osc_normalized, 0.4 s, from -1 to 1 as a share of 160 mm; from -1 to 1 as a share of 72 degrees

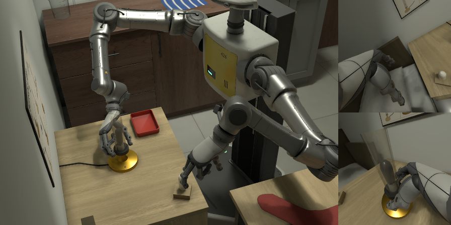R 609 34 76, -14 69 -71, 98 19 -1, 69, tips 12 8 134, 26 93 136, 7 94 136, -11 44 70. L 507 444 252, 0 0 -100, -100 0 0, 104, tips 9 10 133, 26 -112 135, 6 -113 135, -11 -44 72. Base. Camera 985 1161 1228, -36 -68 -64, -86 50 -5

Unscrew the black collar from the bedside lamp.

[-0.004, 0.003, 0.009, -0.003, -0.008, -0.442, -0.33, 0.000, 0.000, 0.000, 0.000, 0.000, 0.000, 0.000, 0.000, 0.000, 0.000, 0.000, 0.000, -0.003, 0.003, 0.000, 0.000, 0.000, 0.000, -1.00, 0.000, 0.000, 0.000, 0.000, 0.000, 0.000, 0.000, 0.000, 0.000, 0.000, 0.000, 0.000, 0.000, 0.000, 0.000]
